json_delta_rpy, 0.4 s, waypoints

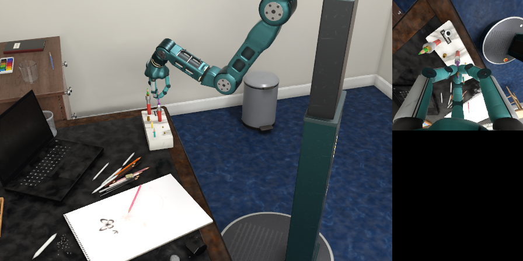R 560 -45 177, 1 -1 -100, -90 44 -1, 1, tips 0 -9 151, 8 4 151, -8 4 151. Base. Camera -239 1485 1145, 32 -77 -56, -93 -37 -1

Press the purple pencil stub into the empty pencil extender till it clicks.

{"arm": {"position": {"x": -0.1, "y": 0.0, "z": -13.1}, "grip": 0.03, "thumb": {"thumb_x": 0.0, "thumb_y": 10.1, "thumb_z": -6.1}, "index": {"index_x": -13.5, "index_y": -8.0, "index_z": -9.0}, "middle": {"middle_x": 13.5, "middle_y": -8.0, "middle_z": -9.0}}}
